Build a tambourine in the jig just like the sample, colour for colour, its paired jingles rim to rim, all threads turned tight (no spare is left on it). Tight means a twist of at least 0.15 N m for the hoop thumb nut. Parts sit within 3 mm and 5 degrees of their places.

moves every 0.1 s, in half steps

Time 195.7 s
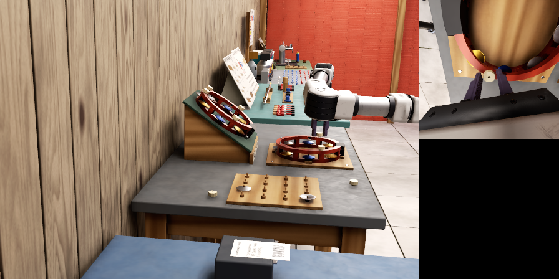C514 R605616720500600500401500483032e587570632

R500498500500454500500
R500500500500412500500
R500500498500392498500
R500500500500388498500
R498500500500386500500
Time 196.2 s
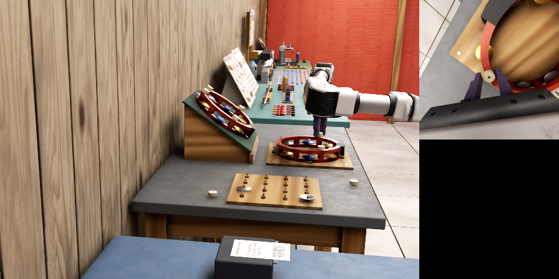C514 R605615719500600500439500421032e587566632

R500500500500386500500
R500498500502388498500e502490496
R500498500502388498500
R500500500500388498500
R500500500500388500500
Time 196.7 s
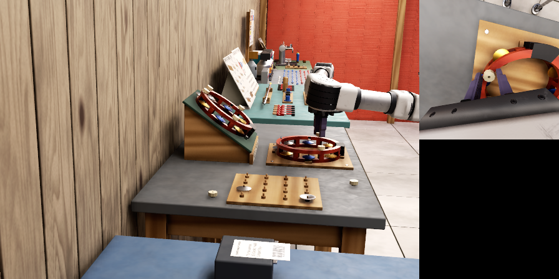C514 R605615719500600500538500408032e587562631

R500500500500388500500
R500500500500386498500
R500500500502386498500e504484498
R500500500502388500500
R500500500500388500500
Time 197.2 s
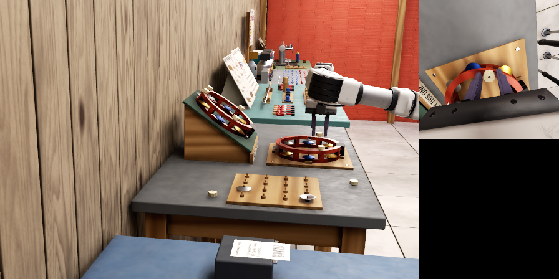C514 R605615719500600500599500487032e588557630

R502500500500388498500
R502500500500388498500
R500498500500388500500
R500498500500388500500e506476500
R500500500500388500500
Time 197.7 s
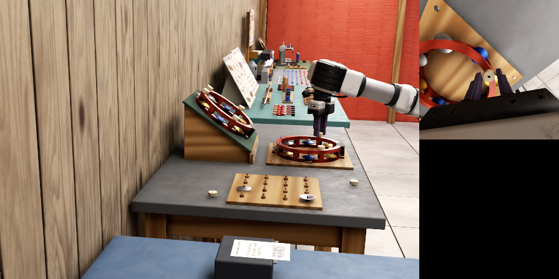C514 R605615719500600500561500579032e590549631

R500500500500388498500
R500500500502386498500
R500500500500386500500e500500498
R500500500500388500500e498506500
R500500500500388500500
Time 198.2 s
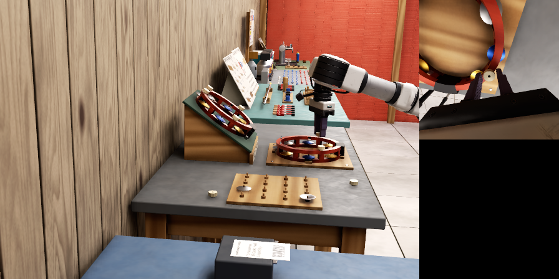C514 R605615719500600500461500592032e591546631

R500500500500396500500
R502498500500434500500
R500500500
R500500500500496498500
R500500500500500500468
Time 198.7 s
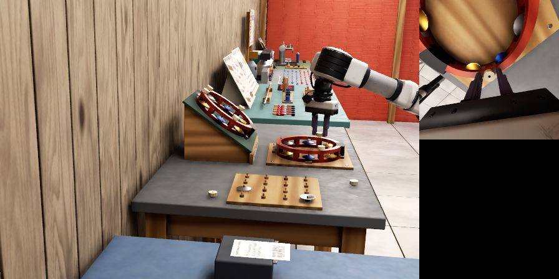C514 R605615719500600500421500562032e593541631

hold
hold
hold
hold
hold
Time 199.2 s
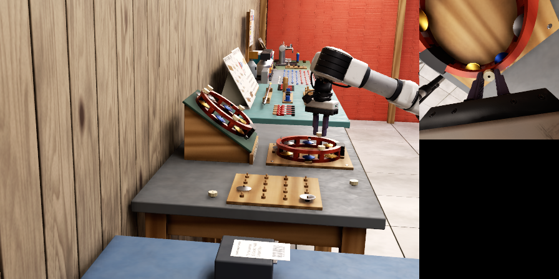C514 R605615719500600500422500562024e593541631

R500500500500508500500
R500502500500546500500e492524497
R500502500500588500500
R500504500500608500500
R500504500500612500500
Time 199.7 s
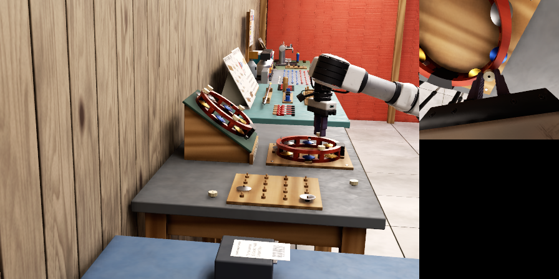C514 R605615719500600500464500593024e591546631

R498504500500614500500
R498504500500614502500
R498504500500614502500
R498504500500614502500
R498504500500614502500
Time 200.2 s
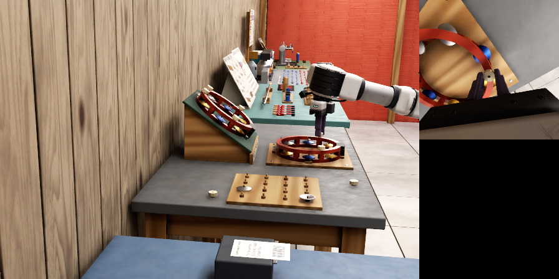C514 R605615719500600500563500577024e589554630

R498504500500614502500e492534501
R498504500498614502500
R500504500498612502500
R500504500500612502500
R500504500500614502500
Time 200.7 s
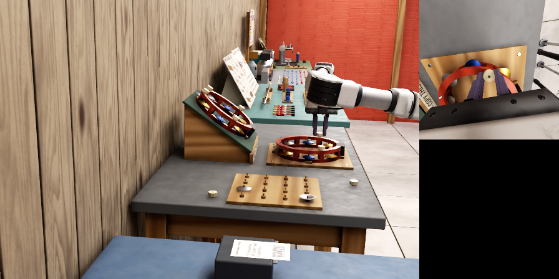C514 R605615719500600500599500484024e588560631

R500504500500614502500
R500504500500614502500
R500504500500614502500e498522504
R500504500500614502500
R500504500500614502500
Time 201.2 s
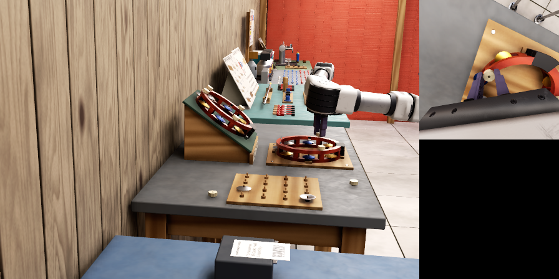C514 R605615719500600500536500407024e587565631

R500504500500614502500
R500504500500614502500
R500504500500614500500
R500504500498614500500e498518506
R500504498498612502500
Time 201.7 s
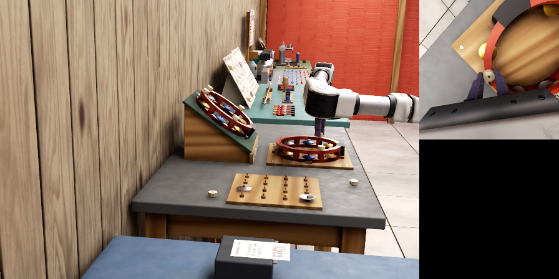C514 R605615719500600500437500423024e587569632

R500504498500612502500
R500504498500606502500
R500504498498568502500
R500504498498526500500
hold
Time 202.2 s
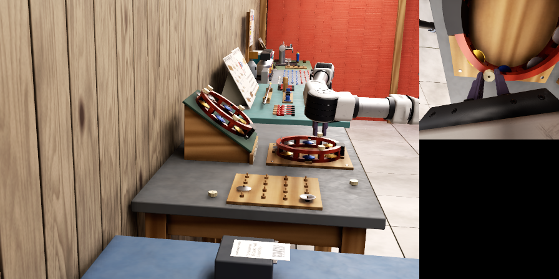C514 R605615719500600500401500483024e587571632

hold
R500502498500500500510
R500502498500500500508
hold
hold
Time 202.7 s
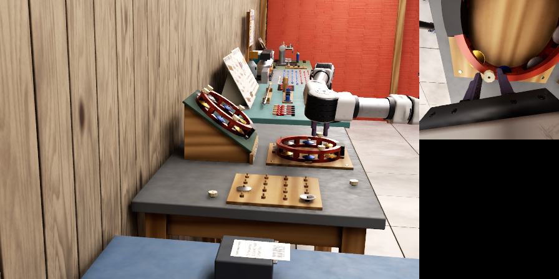C514 R605616719500600500401500483034e587571632

R500500500498492500500
R500500500500454500500
R500500500500412500500e500494498
R500500500500392498500
R500502502500388498500
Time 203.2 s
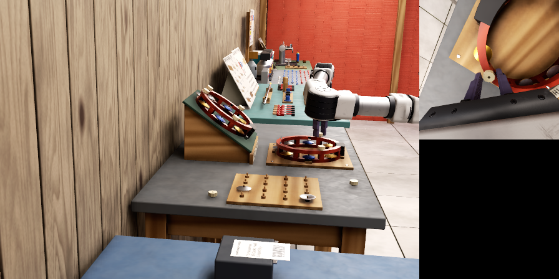C514 R605616719500600500431500427032e587570632

R500500500500386500500
R500498500500386500500e500492496
R500500500502388498500
R500502500502388498500
R500500500500388500500
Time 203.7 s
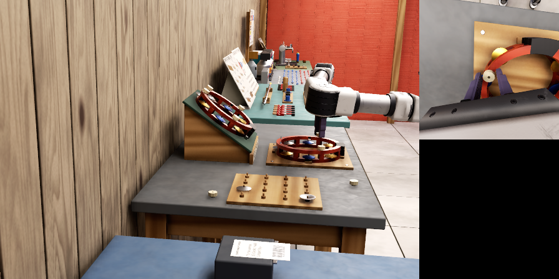C514 R605616719500600500519500402032e587567631

R500498500500388500500
R500500500500388498500
R500500500502388498500
R500500500500386500500
R500498500500386500500
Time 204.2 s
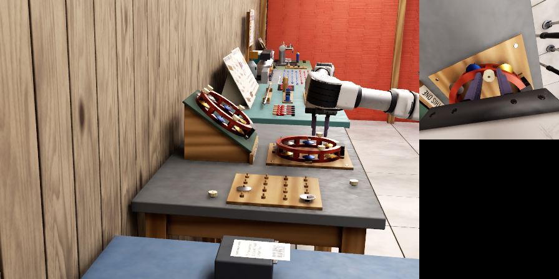C514 R605615719500600500597500477032e587561631

R500500500502388498500
R500500500502388498500e504486498
R500500500500388498500
R500500500500388500500
R500498500500388500500
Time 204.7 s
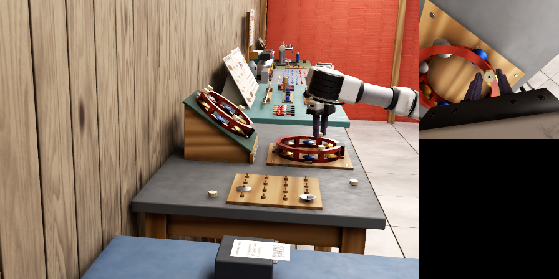C514 R605615719500600500569500573032e589555630

R500500500500388498500
R500500502500388498500e504480500
R500500500500386500500
R500500500500386500500
R500500500500388500500
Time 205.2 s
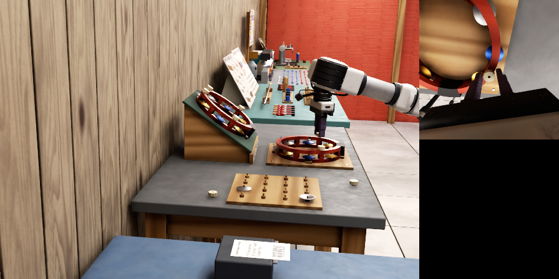C514 R605615719500600500471500596032e590548631

R500500500502388498500
R502498500502396498500
R500498500500434500500
hold
R500500500500496500500
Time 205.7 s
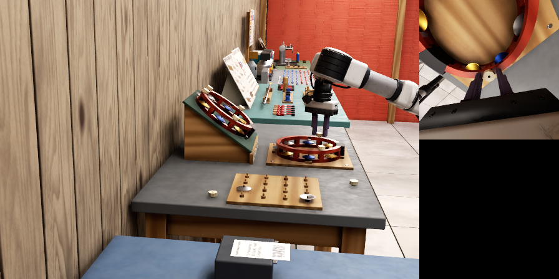C514 R605615719500600500422500562032e593542631

R500500500500500500468e498506500
Re496510500
hold
hold
hold
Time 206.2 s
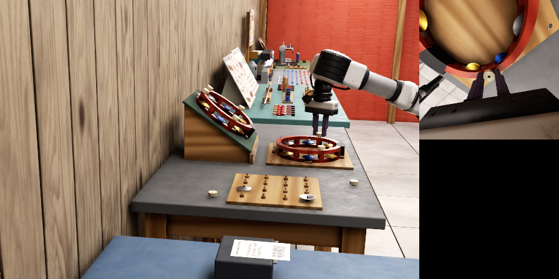C514 R605615719500600500422500562024e592543631

hold
R500500500500508500500
R500502500500546500500
R500502500500588500500
R500504500500608500500
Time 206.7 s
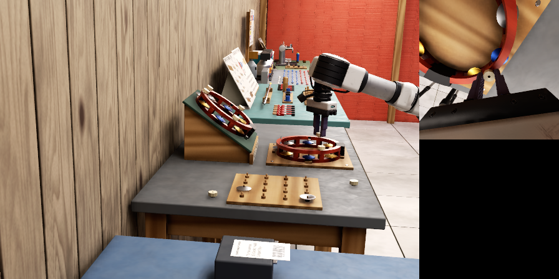C514 R605615719500600500455500589024e591545631

R500504500500612502500
R500504500500614502500
R500504500500614502500
R500504500500614502500e492534501
R500504500500614502500
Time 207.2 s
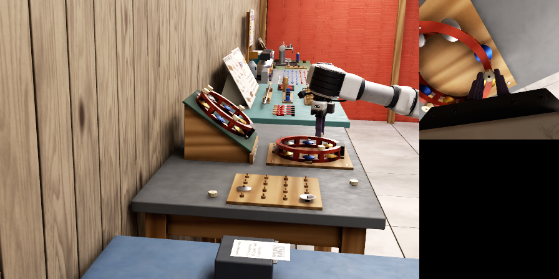C514 R605615719500600500555500584024e589553630

R500504500498614502500
R500504500498612502500
R500504500500612500500
R500504500500614500500
R500504500500614502500
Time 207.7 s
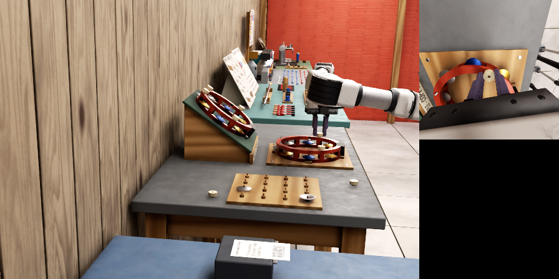C514 R605615719500600500600500494024e588559630

R500504500500614502500e496526502
R500504500500614502500
R500504500498614502500
R500504500500614502500
R500504500500614502500
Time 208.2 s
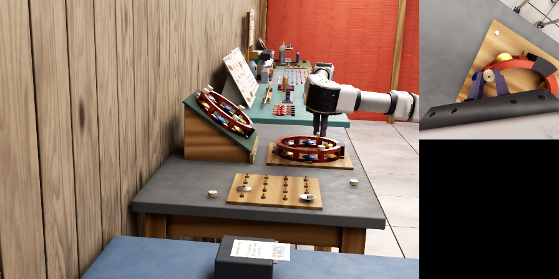C514 R605615719500600500545500411024e587564631

R500504500500612502500
R500504500500612502500e498520502
R500504500500614502500
R500504500500614502500
R500504500500614502500
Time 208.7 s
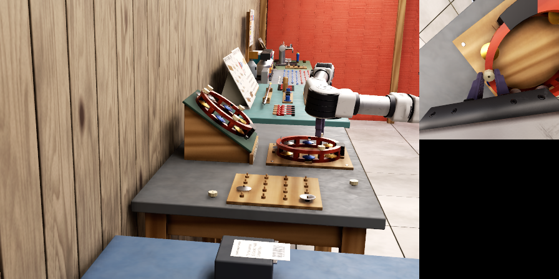C514 R605615719500600500454500411024e587568632

R500504498498614502500e498520500
R500504498498614502500
R500504498498606502500
R500504498498566500500
R500504498498524500500
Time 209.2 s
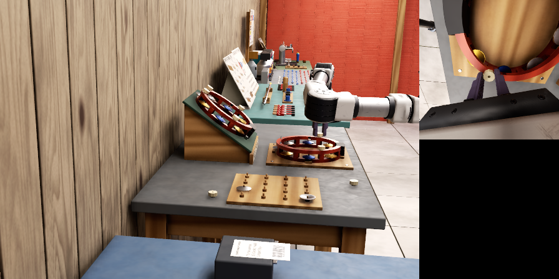C514 R605615719500600500402500481024e586571632

hold
hold
R500504498500500500510
R500504498500500500508
hold
hold
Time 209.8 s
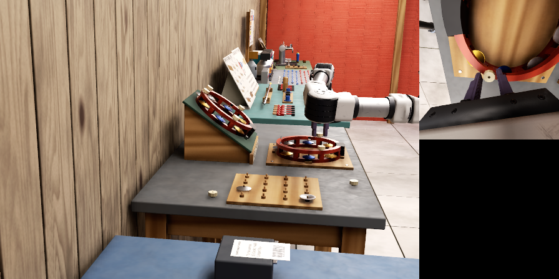C514 R605616719500600500401500483033e587572632

R500500500500492500500
R500498500500454500500
R500500500500412500500
R500500500500392498500
R500500500500388498500
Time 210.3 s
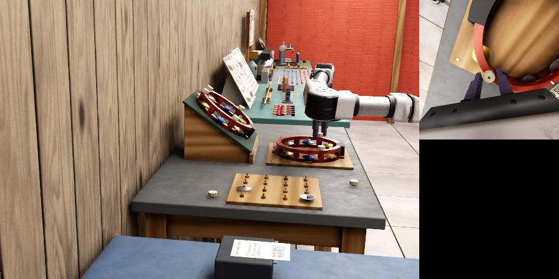C514 R605616719500600500424500435032e587570632

R498498500500386500500e500494498
R500500500500386500500
R500500500500388498500
R500500500500388498500
R500500500502388498500
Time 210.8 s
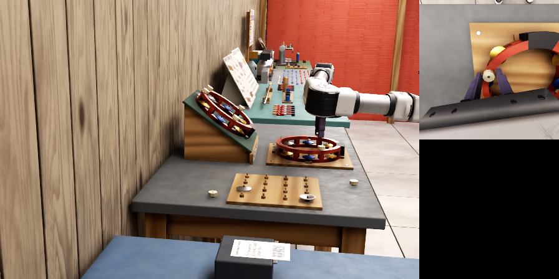C514 R605616719500600500508500400032e587567631

R500500500502388500500
R500500500500388500500
R500498502500388498500
R500498500500386498500
R500500500500386500500
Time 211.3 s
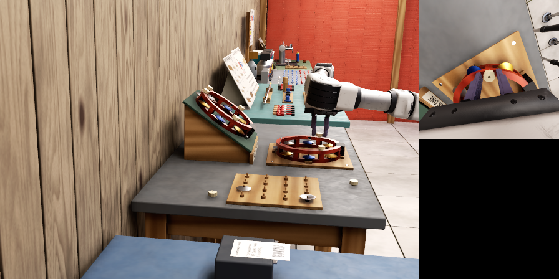C514 R605615719500600500594500467032e587561631

R500500500500388500500
R500500500502388498500
R500500500502388498500e504486496
R500500500500388500500
R500500500500388500500
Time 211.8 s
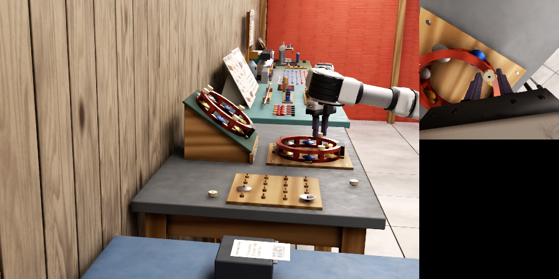C514 R605616719500600500576500565032e588556630

R502500500500388498500
R500500500500388498500
R500500502500388500500
R500498500500386500500e506478500
R500498500500386500500
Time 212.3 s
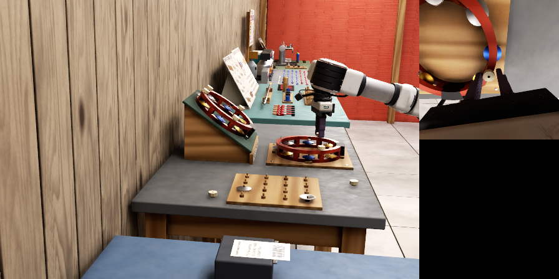C514 R605615719500600500481500598032e590549631

R500500500502388500500
R502500500502396498500
R500500500500434498500
hold
R500500500500496500500
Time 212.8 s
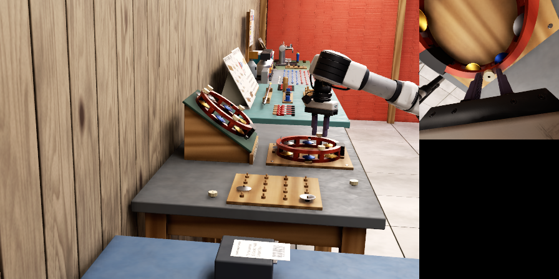C514 R605615719500600500422500562032e592543631

R502500500500500500468
hold
hold
hold
hold
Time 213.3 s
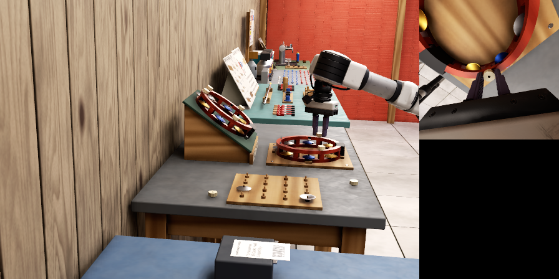C514 R605615719500600500422500562025e592543631

hold
R500500500500508500500
R500500500500546500500
R500502500500588500500
R500502500500608502500
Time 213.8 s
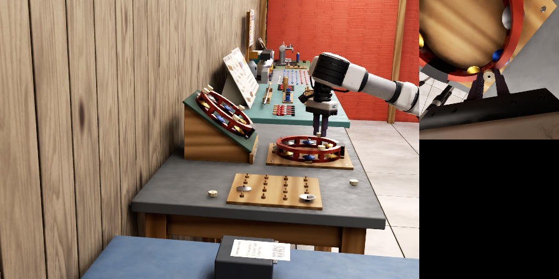C514 R605615719500600500446500584024e591546631

R498502500500612502500
R498504500500612502500e492532499
R498504500500612502500
R498504500500614502500
R498502500500614502500
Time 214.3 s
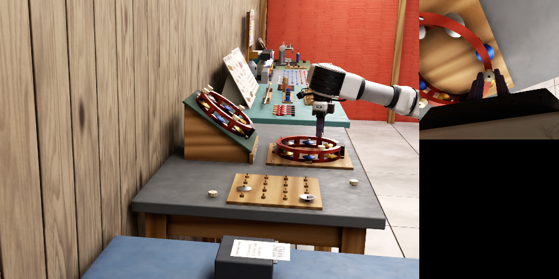C514 R605615719500600500546500589024e589553630

R498502500500612502500
R498502500500612502500e494530502
R498502500500612502500
R500502500500612502500
R500502500500614502500
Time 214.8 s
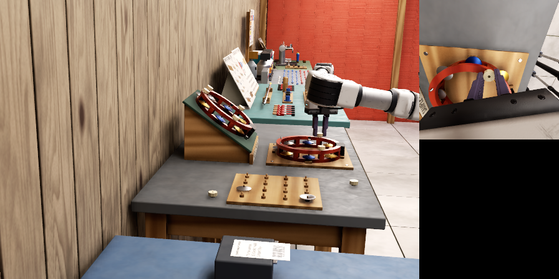C514 R605616719500600500600500505024e588560630

R500502500500614502500
R500502500500612502500
R500502500500612502500
R500502500500614502500
R500502500500614502500e498520504
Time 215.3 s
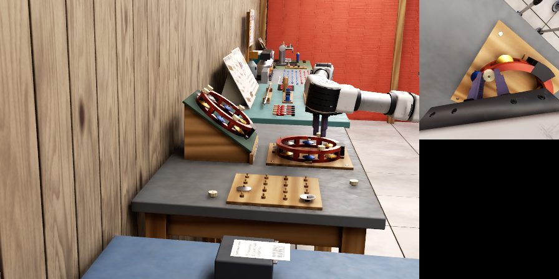C514 R605616719501600500554500416024e587564631

R500502500500612502500
R500502500500612502500
R500502500500612502500
R500502500500614502500
R500502500500614502500
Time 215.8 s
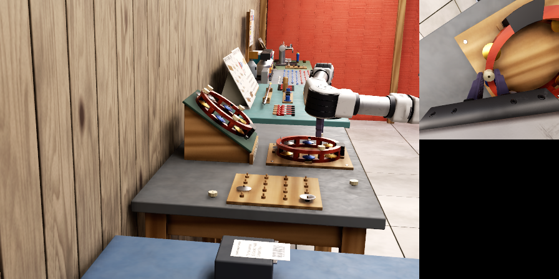C514 R605616719500600500454500411024e587568632

R500502498500612502500
R500502498500612502500
R500502498500606502500
R500502498500566502500
R500502498498524500500
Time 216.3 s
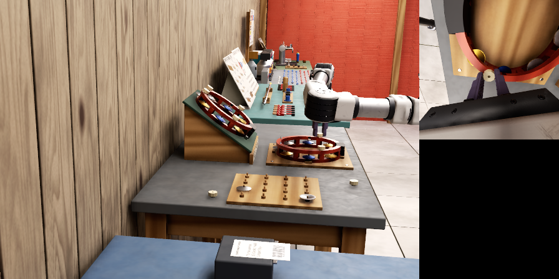C514 R605616720500600501402500482024e587571632

hold
hold
R500502498500500500510
R500502498500500500508
hold
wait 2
